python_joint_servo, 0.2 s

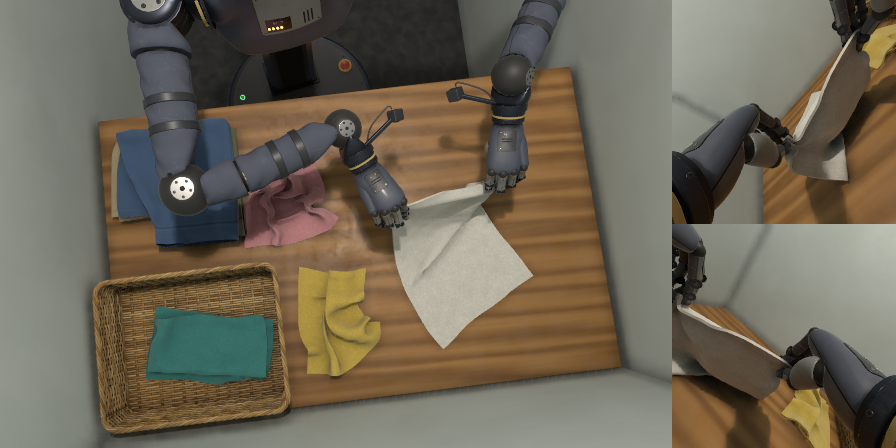R joints 83 13 -97 111 9 -82 97, 548 96 164, 52 19 -83, 82 16 55, 0, tips 13 43 124, 22 51 126, 3 51 126, -13 47 122, -27 49 109. L joints 54 80 -57 125 45 -42 34, 538 301 164, 41 3 -91, -84 39 -36, 0, tips 15 -45 122, 22 -59 127, 3 -57 126, -13 -49 121, -28 -50 110. Torso joints 640. Base. Camera 615 -68 1169, -9 3 -100, 31 95 0
right.servo_j([1.448, 0.228, -1.685, 1.943, 0.165, -1.439, 1.691])
right.gripper.move(0.000)
right.move_thumb(0.013, 0.043, 0.124)
right.move_index(0.022, 0.051, 0.126)
right.move_middle(0.003, 0.051, 0.126)
right.move_ring(-0.013, 0.047, 0.122)
right.move_little(-0.027, 0.049, 0.109)
left.servo_j([0.935, 1.399, -0.996, 2.181, 0.784, -0.726, 0.593])
left.gripper.move(0.000)
left.move_thumb(0.015, -0.045, 0.122)
left.move_index(0.022, -0.059, 0.127)
left.move_middle(0.003, -0.057, 0.126)
left.move_ring(-0.013, -0.049, 0.121)
left.move_little(-0.028, -0.050, 0.110)
torso.move(0.640)
base.move(0.000, 0.000, 0.000)

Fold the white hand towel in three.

right.servo_j([1.422, 0.220, -1.724, 1.985, 0.136, -1.484, 1.732])
right.move_thumb(0.021, 0.085, 0.098)
right.move_index(0.018, 0.023, 0.111)
right.move_middle(0.005, 0.037, 0.119)
right.move_ring(-0.013, 0.047, 0.121)
right.move_little(-0.028, 0.050, 0.109)
left.servo_j([0.880, 1.444, -1.014, 2.236, 0.706, -0.703, 0.680])
left.move_thumb(0.021, -0.080, 0.100)
left.move_index(0.019, -0.030, 0.113)
left.move_middle(0.005, -0.043, 0.119)
left.move_ring(-0.013, -0.049, 0.122)
left.move_little(-0.028, -0.051, 0.110)
